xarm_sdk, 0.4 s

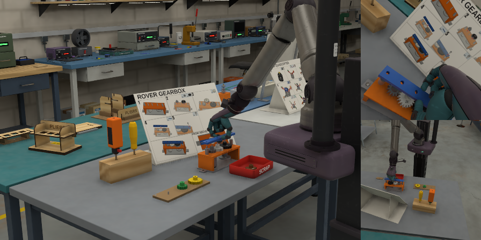R 591 -41 983, 0 0 -100, 97 24 0, 10, tips 18 29 107, 18 63 108, 6 44 65, -10 41 58, -22 42 52. Base. Camera -861 1145 1523, 80 -55 -24, -57 -82 -2
arm.set_servo_cartesian([590.7, -41.4, 982.9, -180.0, 0.0, 104.1])
arm.set_gripper_position(90)
arm.move_thumb(17.7, 28.7, 106.8)
arm.move_index(17.7, 63.4, 108.4)
arm.move_middle(6.1, 44.2, 64.9)
arm.move_ring(-9.6, 41.4, 57.7)
arm.move_little(-21.8, 41.5, 52.0)
base.move(0.0, 0.0, 0.0)

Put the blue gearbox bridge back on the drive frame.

arm.set_servo_cartesian([590.3, -42.2, 973.0, -180.2, -0.4, 104.6])
arm.set_gripper_position(0)
arm.move_thumb(17.4, 31.0, 105.3)
arm.move_index(18.0, 58.6, 106.4)
arm.move_middle(6.1, 43.7, 65.2)
arm.move_ring(-9.7, 41.5, 57.6)
arm.move_little(-21.5, 41.5, 51.8)
